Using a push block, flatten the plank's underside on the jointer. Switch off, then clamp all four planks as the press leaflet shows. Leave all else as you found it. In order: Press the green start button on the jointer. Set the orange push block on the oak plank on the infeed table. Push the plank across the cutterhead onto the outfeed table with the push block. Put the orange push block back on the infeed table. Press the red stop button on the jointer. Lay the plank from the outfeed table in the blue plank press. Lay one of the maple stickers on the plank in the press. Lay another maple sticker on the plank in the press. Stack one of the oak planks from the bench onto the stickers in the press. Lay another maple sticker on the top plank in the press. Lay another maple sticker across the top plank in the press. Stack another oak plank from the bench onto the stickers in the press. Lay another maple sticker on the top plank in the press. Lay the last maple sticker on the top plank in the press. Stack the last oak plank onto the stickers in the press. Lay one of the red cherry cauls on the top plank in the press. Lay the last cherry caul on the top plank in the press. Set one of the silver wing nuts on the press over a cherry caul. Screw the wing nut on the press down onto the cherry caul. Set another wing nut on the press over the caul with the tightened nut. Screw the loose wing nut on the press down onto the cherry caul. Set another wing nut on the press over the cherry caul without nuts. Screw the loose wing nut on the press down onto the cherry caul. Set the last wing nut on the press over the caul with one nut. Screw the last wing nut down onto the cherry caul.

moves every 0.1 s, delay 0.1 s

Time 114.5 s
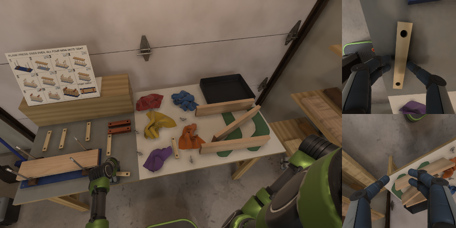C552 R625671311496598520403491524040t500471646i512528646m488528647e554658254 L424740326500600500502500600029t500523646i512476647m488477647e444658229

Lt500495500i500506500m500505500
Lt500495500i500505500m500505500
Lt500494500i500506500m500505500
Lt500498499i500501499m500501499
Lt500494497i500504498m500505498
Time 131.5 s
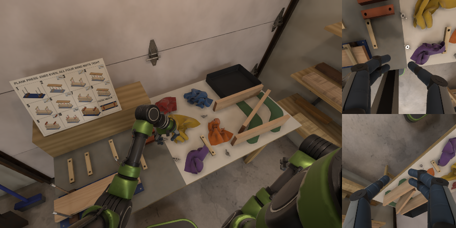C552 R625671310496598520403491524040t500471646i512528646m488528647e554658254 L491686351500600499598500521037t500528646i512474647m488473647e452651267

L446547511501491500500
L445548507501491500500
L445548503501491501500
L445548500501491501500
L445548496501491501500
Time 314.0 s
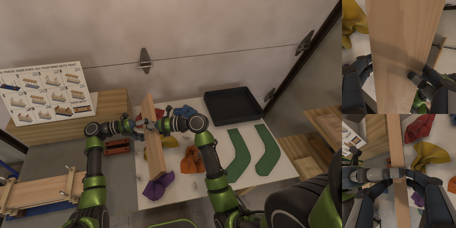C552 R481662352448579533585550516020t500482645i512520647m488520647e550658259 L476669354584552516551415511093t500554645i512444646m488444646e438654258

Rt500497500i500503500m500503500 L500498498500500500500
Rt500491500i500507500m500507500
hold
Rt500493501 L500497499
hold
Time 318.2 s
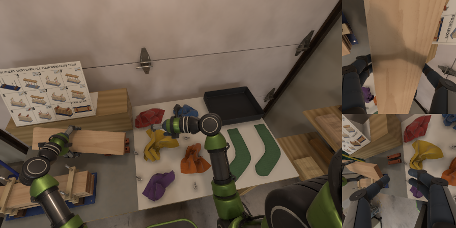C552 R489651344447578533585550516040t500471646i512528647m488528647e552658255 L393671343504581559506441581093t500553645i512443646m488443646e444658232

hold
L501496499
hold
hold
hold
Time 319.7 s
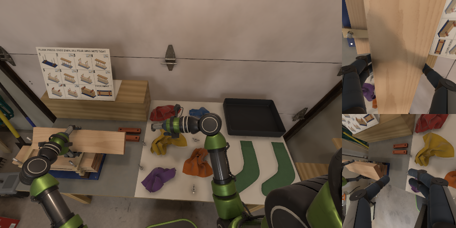C552 R488651344447578533585551516040t500471646i512528647m488528647e549658256 L392670343504581559506441580093t500553645i512443646m488443646e441658233

hold
hold
hold
hold
hold
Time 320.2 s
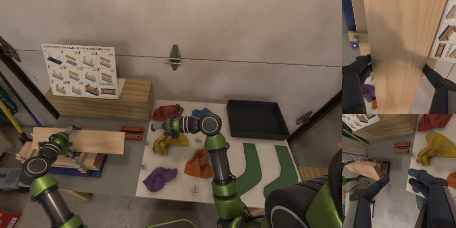C552 R490651344448579533585550516040t500471646i512528647m488528647e553658254 L394671343505581559506441581093t500553645i512443646m488443646e445658232

hold
hold
hold
hold
hold
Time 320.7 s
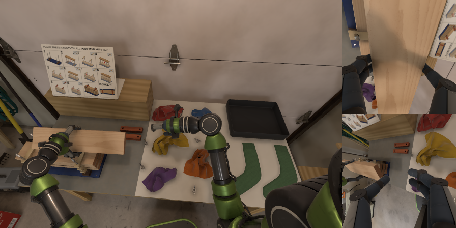C552 R489651344447578533585550516040t500471646i512528647m488528647e552658254 L393671343504581559506441581093t500553645i512443646m488443646e444658232

hold
hold
hold
L504503502
L505506504500501500500
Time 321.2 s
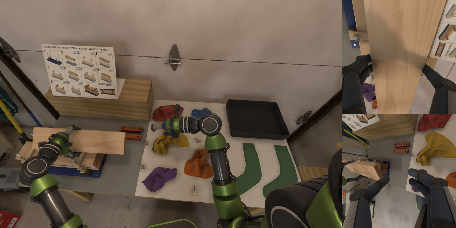C552 R489651344447578533585550516040t500471646i512528647m488528647e552658255 L393671343504581559506441581093t500553645i512443646m488443646e444658232

L505506504
hold
hold
hold
hold
L481498499
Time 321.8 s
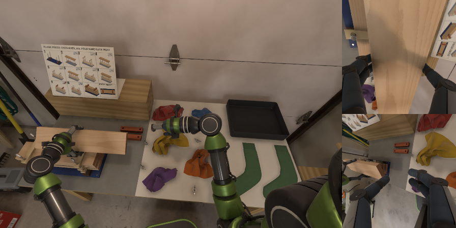C552 R489651344447578533585550516040t500471646i512528647m488528647e552658255 L395673344505581559507441581093t500553645i512443646m488443646e444658232

L460500500500501500500
L442501501500501499500
L434502501500501499500
L433502501500501499500
L433501501
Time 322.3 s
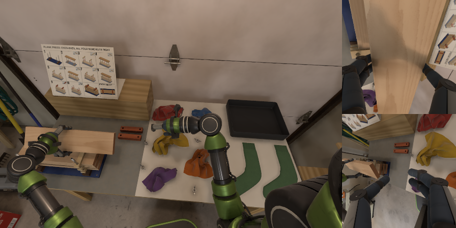C552 R490651344447579533585550516040t500471646i512528647m488528647e552658254 L375675345507581558507441581093t500553645i512443646m488443646e433657242

L434500500500501500500
L436502500500501500500
L448510500
L463520500
L480529499
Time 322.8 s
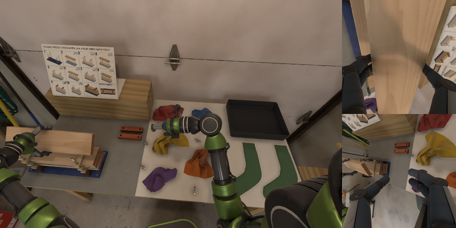C552 R490651344448579533585550516040t500471646i512528647m488528647e553658254 L352679346508581558508441580093t500553645i512443646m488443646e417652251

L491534498
L498537498
L501536498
L502526498
hold
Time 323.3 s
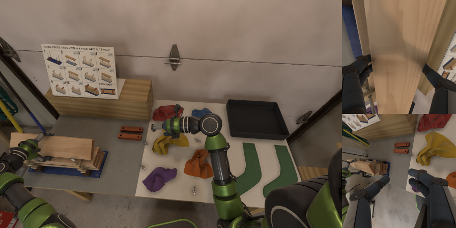C552 R490651344447579533585550516040t500471646i512528647m488528647e552658254 L349694346508581558508441580093t500553645i512443646m488443646e415651251

hold
hold
L502497498500500499500
hold
hold
L501499500493500501500
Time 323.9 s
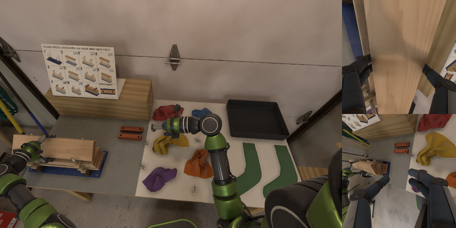C552 R490651344447579533585550516040t500471646i512528647m488528647e552658254 L349695346508581558508441580093t500553645i512443646m488443646e415651251

L501500501487500501500
L501501502481500502500
L502501501479500502500
L501501501478500502500
L502502501478500502500
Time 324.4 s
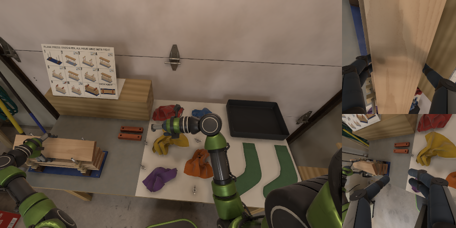C552 R490651344448579533585550516040t500471646i512528647m488528647e552658254 L349697347507591541509458590093t500553645i512443646m488443646e413649256

L501501501478500502500
L502502501478500502500
L501502502479500502500
L501504501479500502500
L501506501484500502500
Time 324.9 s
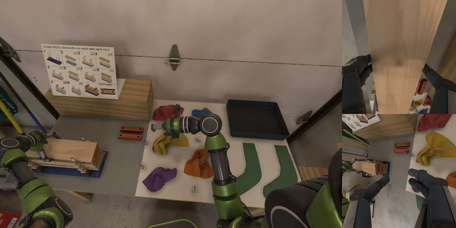C552 R490651344448579533585550516040t500471646i512528647m488528647e552658254 L349700347504599513509487599093t500553645i512443646m488443646e409644265

L501509500489500501500
L502507499
hold
hold
hold
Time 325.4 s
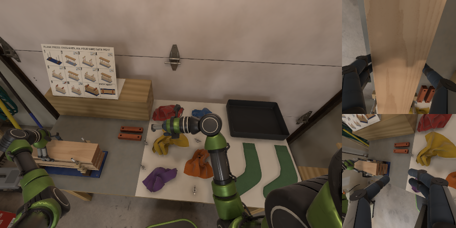C552 R490651343447578533585550516040t500471646i512528647m488528647e552658254 L349703347503600500509500600093t500554645i512443646m488443646e407642268

hold
Lt500480500i500518501m500517501
Lt500500501i500500501m500500501
Lt500501500i500499500m500499500
Lt500502500i500497500m500497500
Lt500502500i500497500m500497500
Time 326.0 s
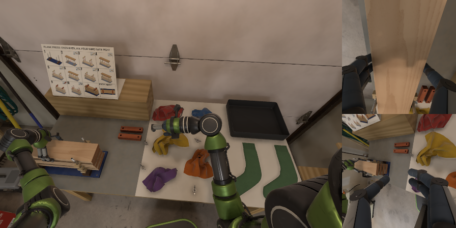C552 R489651344447578533585550516040t500471646i512528647m488528647e552658254 L349703347503600500509500600099t500557645i512441646m488441647e407642269

Lt500509500i500493500m500493500
Lt500510500i500495500
Lt500506500m500498500
Lt500501500
hold
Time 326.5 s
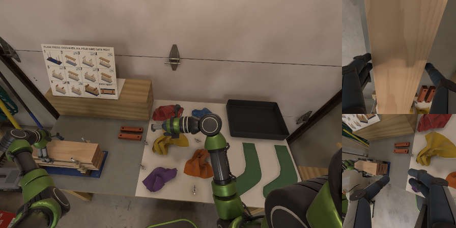C552 R489651344447578533585550516040t500471646i512528647m488528647e552658254 L349703347503600500509500600113t500566645i512436646m488436647e407642268

L501498500
L501497500
L501491500
L501482499
L501470499
L501461499
L501454499
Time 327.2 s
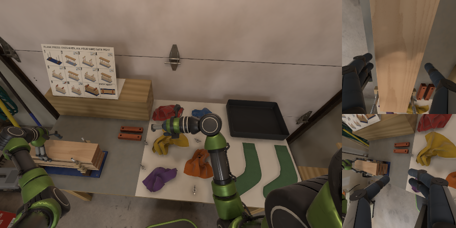C552 R490651344447578533585550516040t500471646i512528647m488528647e552658254 L349696347503600500510500600113t500565645i512436646m488436647e407642268

L501449499
L501456499
L501470499
hold
hold
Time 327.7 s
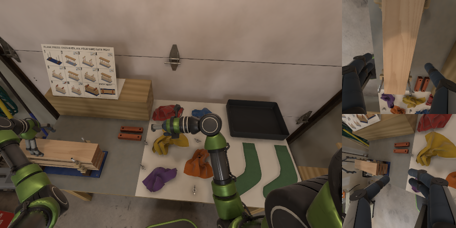C552 R489651344447578533585550516040t500471646i512528647m488528647e552658254 L349681347503600500509499600113t500565645i512436646m488436647e406641269

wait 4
L502500499
hold
hold
L503514499500500502500
L506528499
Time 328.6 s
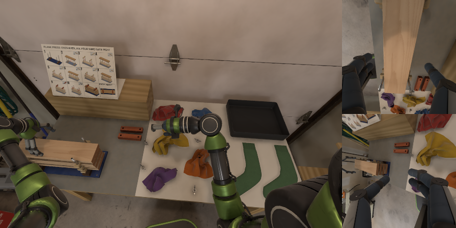C552 R489651344447578533585550516040t500471646i512528647m488528647e552658254 L349682347503600500509500600113t500565645i512436646m488436647e406641269

L507539498500499503500
L507539499
L506535498
L504530499
L502525499
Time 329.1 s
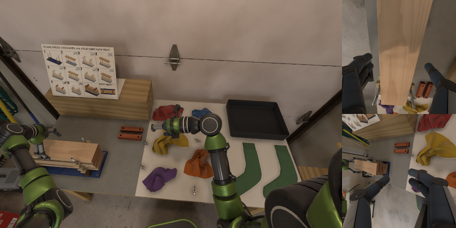C552 R489651344447578533585550516040t500471646i512528647m488528647e552658254 L351696347501600500509500600113t500565645i512436646m488436647e409644267

L501523499
L501516499
L501508499500500501500
hold
hold
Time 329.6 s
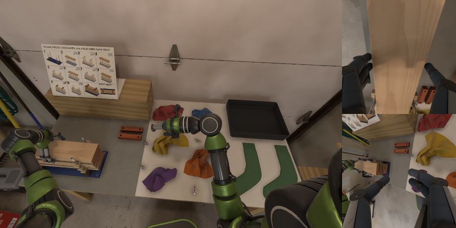C552 R490651344447578533585550516040t500471646i512528647m488528647e552658254 L351703347500600500509500600113t500565645i512436646m488436647e410644267

hold
Lt500495500i500505500m500504500
Lt500494500i500506500m500505500
Lt500494500i500506500m500505500
Lt500494500i500506500m500505500
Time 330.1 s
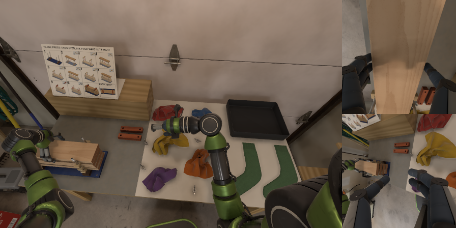C552 R489651344447578533585550516040t500471646i512528647m488528647e552658254 L351703347500600500509500600101t500559645i512441646m488441647e410644267

Lt500494500i500506500m500505500
Lt500494500i500501500m500501500
Lt500492501i500506501m500505501
Lt500478500i500518501m500517501
Lt500464497i500530500m500529500
Lt500460495i500534499m500533499
Lt500460494i500535498m500534498
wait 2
L500497499
L498495499
L496495499
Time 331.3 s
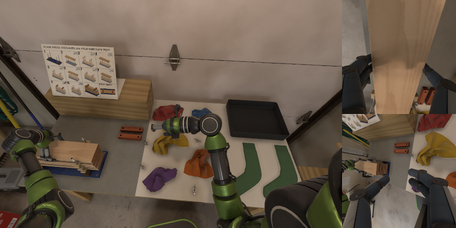C552 R490651344447578533585550516040t500471646i512528647m488528647e552658254 L351703347500600500509500600093t500554645i512444646m488443647e410644267

L494496500
L495498500
L497500500
L500501499
hold
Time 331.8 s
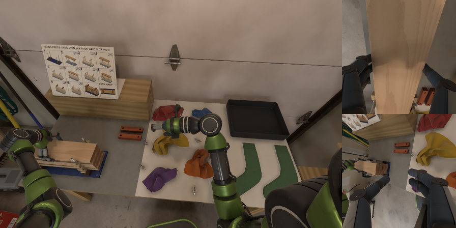C552 R490651343447578533585550516040t500471646i512528647m488528647e552658254 L349703347500600500509500600093t500554645i512444646m488443647e408643268

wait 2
Lt500469498i500526500m500525500
Lt500490501i500509501m500509501
Lt500501500i500499500m500499500
Lt500502500i500498500m500498500
Lt500503500i500497500m500497500
Lt500503500i500496500m500496500
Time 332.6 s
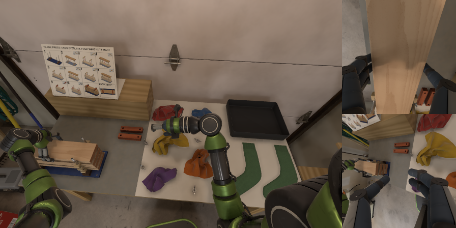C552 R489651344447578533585550516040t500471646i512528647m488528647e552658255 L349703347500600500509500600099t500557645i512441646m488441646e408643268

Lt500510500i500493500m500493500
Lt500508500i500496500m500496500
Lt500505500i500499500m500499500
hold
L501498500
hold
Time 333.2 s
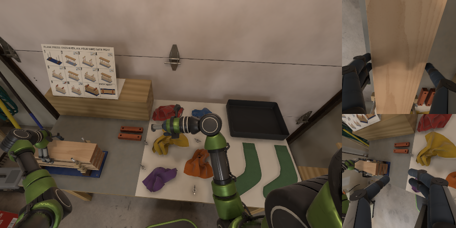C552 R489651344447578533585550516040t500471646i512528647m488528647e552658254 L349704347500600500509500600113t500566645i512436646m488436647e408643268

L501495500
L501487499
L501476499
L501465499
L501457499
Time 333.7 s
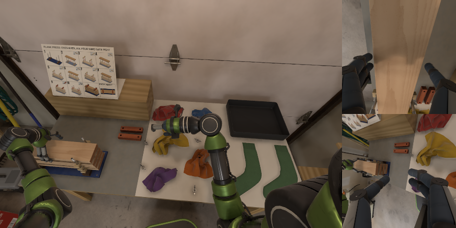C552 R490651344447578533585550516040t500471646i512528647m488528647e552658254 L349698347500600500509500600113t500566645i512436646m488436647e408643268

L501451499
L502451499
L502463499
L501478499
hold
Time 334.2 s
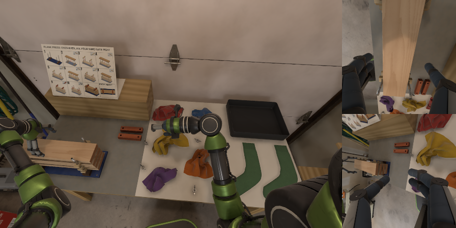C552 R489651344447578533585550516040t500471646i512528647m488528647e552658254 L349682347500600500509500600113t500566645i512436646m488436647e407642269

hold
L501498499
hold
hold
B501503500
B502508500
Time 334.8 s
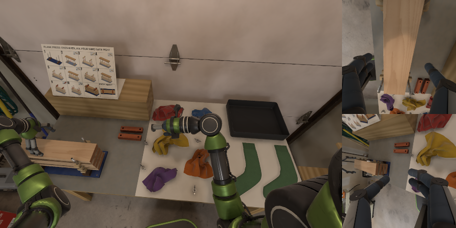C552 R489651344447578533585550516040t500471646i512528647m488528647e552658254 L349681347500600500509500600113t500566645i512436646m488436647e407642269

B504514500
B505519500
B507525500
B508530500
B510535500
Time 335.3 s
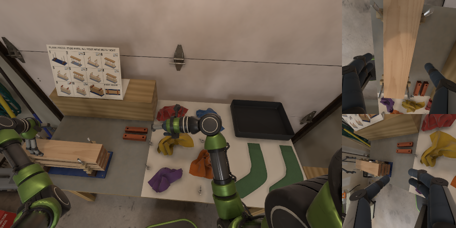C552 R489651344447578533585550516040t500471646i512528647m488528647e553658254 L348681347500600500509500600113t500566645i512436646m488436647e408642269

B511540499
B512545499
B513549500
B515552500
B516555500
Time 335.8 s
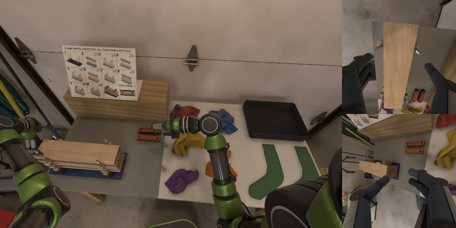C552 R489651344447578533585550516040t500471646i512528647m488528647e552658255 L348681347500600500509500600113t500566645i512436646m488436647e407642269

B516558499
B517561499
B518564499
B518565500
B518566500
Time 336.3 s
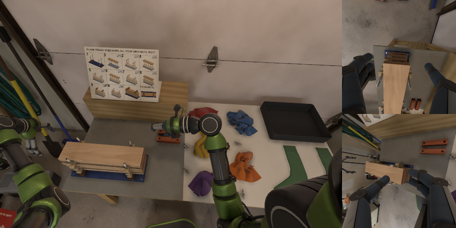C552 R489651344447578533585550516040t500471646i512528647m488528647e556658254 L349681347500600500509500600113t500566645i512436646m488436647e411642269

B518567500
B518567500
B518566499
B519566499
B518565499
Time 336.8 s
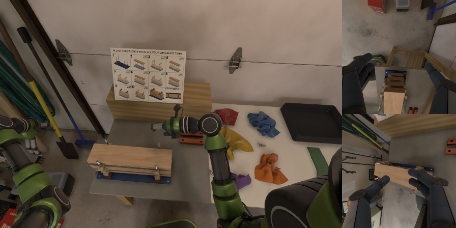C552 R490651344448578533585550516040t500471646i512528647m488528647e552658255 L349681347500600500509500600113t500566645i512436646m488436647e407642269

B517563500
B517560500
B516558500
B515555499
B514551499
